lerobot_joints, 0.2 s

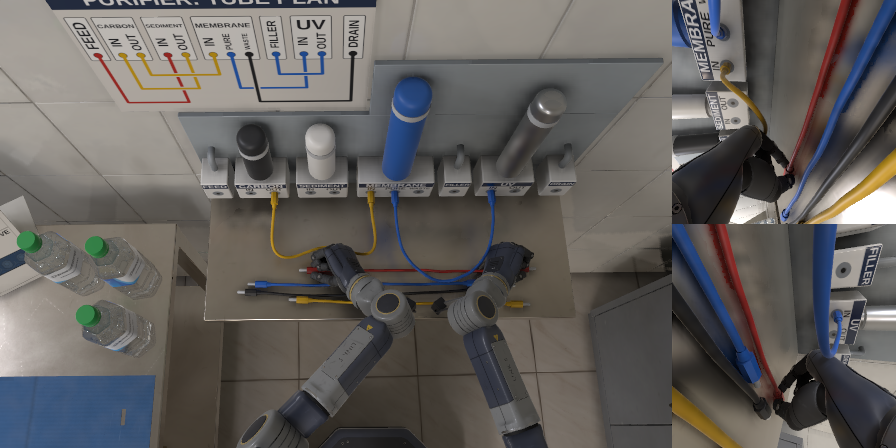R joints 9 18 -29 73 -47 -65 17, 563 -274 13, 3 -73 -69, 100 0 5, 1, tips 14 35 123, 17 57 125, 6 44 70, -9 40 62, -21 40 56. L joints -5 30 -43 61 -39 -83 33, 560 147 13, 2 73 -68, -100 -1 -4, 0, tips 14 -36 124, 16 -59 126, 7 -43 69, -10 -40 61, -21 -40 55. Torso joints 697. Base. Camera 253 106 1212, 32 0 -95, 0 -100 0
{"right_j1.pos": 9.1, "right_j2.pos": 18.3, "right_j3.pos": -28.8, "right_j4.pos": 72.9, "right_j5.pos": -46.8, "right_j6.pos": -64.8, "right_j7.pos": 16.6, "right_grip.pos": 1, "right_thumb_x.pos": 14.3, "right_thumb_y.pos": 34.6, "right_thumb_z.pos": 123.5, "right_index_x.pos": 16.6, "right_index_y.pos": 56.8, "right_index_z.pos": 125.1, "right_middle_x.pos": 6.2, "right_middle_y.pos": 43.7, "right_middle_z.pos": 69.9, "right_ring_x.pos": -9.5, "right_ring_y.pos": 40.0, "right_ring_z.pos": 61.6, "right_little_x.pos": -20.9, "right_little_y.pos": 39.6, "right_little_z.pos": 56.2, "left_j1.pos": -5.1, "left_j2.pos": 30.2, "left_j3.pos": -42.5, "left_j4.pos": 61.3, "left_j5.pos": -39.1, "left_j6.pos": -83.1, "left_j7.pos": 33.4, "left_grip.pos": 0, "left_thumb_x.pos": 14.3, "left_thumb_y.pos": -36.4, "left_thumb_z.pos": 124.4, "left_index_x.pos": 15.6, "left_index_y.pos": -58.7, "left_index_z.pos": 125.7, "left_middle_x.pos": 6.7, "left_middle_y.pos": -43.1, "left_middle_z.pos": 69.1, "left_ring_x.pos": -9.5, "left_ring_y.pos": -40.3, "left_ring_z.pos": 61.2, "left_little_x.pos": -20.6, "left_little_y.pos": -39.8, "left_little_z.pos": 55.2, "t1.pos": 697.1, "forward.pos": 0.0, "left.pos": 0.0, "turn_left.pos": 0.0}

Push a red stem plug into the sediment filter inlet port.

{"right_j1.pos": 9.2, "right_j2.pos": 18.2, "right_j3.pos": -28.8, "right_j4.pos": 73.2, "right_j5.pos": -46.7, "right_j6.pos": -64.9, "right_j7.pos": 16.3, "right_grip.pos": 0, "right_thumb_x.pos": 18.3, "right_thumb_y.pos": 58.6, "right_thumb_z.pos": 113.5, "right_index_x.pos": 20.8, "right_index_y.pos": 32.9, "right_index_z.pos": 113.7, "right_middle_x.pos": 6.2, "right_middle_y.pos": 43.6, "right_middle_z.pos": 66.9, "right_ring_x.pos": -9.5, "right_ring_y.pos": 40.0, "right_ring_z.pos": 58.6, "right_little_x.pos": -20.4, "right_little_y.pos": 40.1, "right_little_z.pos": 54.2, "left_j1.pos": -5.1, "left_j2.pos": 30.1, "left_j3.pos": -42.5, "left_j4.pos": 61.6, "left_j5.pos": -39.1, "left_j6.pos": -83.3, "left_j7.pos": 33.3, "left_grip.pos": 0, "left_thumb_x.pos": 18.7, "left_thumb_y.pos": -65.5, "left_thumb_z.pos": 111.6, "left_index_x.pos": 21.7, "left_index_y.pos": -30.7, "left_index_z.pos": 112.7, "left_middle_x.pos": 6.7, "left_middle_y.pos": -43.1, "left_middle_z.pos": 67.1, "left_ring_x.pos": -9.5, "left_ring_y.pos": -40.2, "left_ring_z.pos": 59.4, "left_little_x.pos": -20.4, "left_little_y.pos": -39.6, "left_little_z.pos": 54.5, "t1.pos": 697.1, "forward.pos": -0.1, "left.pos": 0.0, "turn_left.pos": 0.0}
